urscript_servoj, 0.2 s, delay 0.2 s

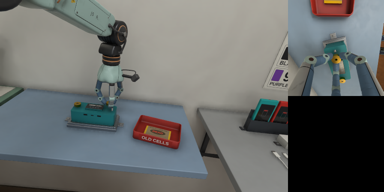R joints 26 37 66 5 68 -163, 534 -267 950, 0 0 -100, -72 70 0, 19, tips 0 -17 146, 16 8 146, -15 9 146. Torso joints 221. Camera -53 -348 1275, 90 -7 -44, -2 -99 12
servoj([0.4592, 0.6480, 1.1532, 0.0798, 1.1900, -2.8527])
rq_move(220)
set_thumb([0.000, -0.017, 0.146])
set_index([0.016, 0.008, 0.146])
set_middle([-0.015, 0.009, 0.146])
set_torso([0.221])

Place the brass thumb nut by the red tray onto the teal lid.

servoj([0.4596, 0.6530, 1.1480, 0.0896, 1.1891, -2.8903])
rq_move(247)
set_thumb([0.000, -0.008, 0.142])
set_index([0.002, 0.001, 0.138])
set_middle([-0.003, 0.003, 0.140])
